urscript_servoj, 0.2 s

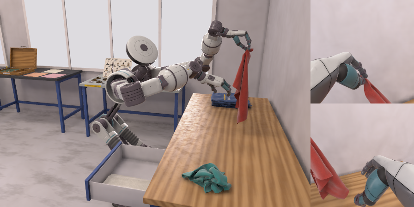R joints 140 54 -88 118 62 -62 106, 774 -88 1144, 28 59 -76, 94 -33 9, 74, tips 21 11 153, 30 105 155, 6 105 155. L joints 134 27 -52 89 32 -99 48, 882 138 1399, 52 11 -85, -83 -19 -53, 0, tips 21 -55 152, 36 -68 155, 7 -59 152. Torso joints 322. Base. Camera 1018 -1728 1587, -38 87 -31, 92 40 0
servoj([2.4446, 0.9413, -1.5304, 2.0651, 1.0792, -1.0755, 1.8477]) # right
rq_move(96) # right
set_thumb([0.021, 0.011, 0.153]) # right
set_index([0.030, 0.105, 0.155]) # right
set_middle([0.006, 0.105, 0.155]) # right
servoj([2.3393, 0.4647, -0.9038, 1.5504, 0.5512, -1.7206, 0.8427]) # left
rq_move(255) # left
set_thumb([0.021, -0.055, 0.152]) # left
set_index([0.036, -0.068, 0.155]) # left
set_middle([0.007, -0.059, 0.152]) # left
set_torso([0.322])
set_base([0.000, 0.000, 0.0000])

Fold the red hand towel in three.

servoj([2.4082, 0.9221, -1.5002, 2.0419, 1.0009, -1.0344, 1.9823]) # right
rq_move(95) # right
servoj([2.3568, 0.4556, -0.9333, 1.5133, 0.5327, -1.7134, 0.8538]) # left
set_thumb([0.026, -0.085, 0.137]) # left
set_index([0.029, -0.046, 0.145]) # left
set_middle([0.007, -0.051, 0.148]) # left
set_base([0.000, 0.000, 0.0003])
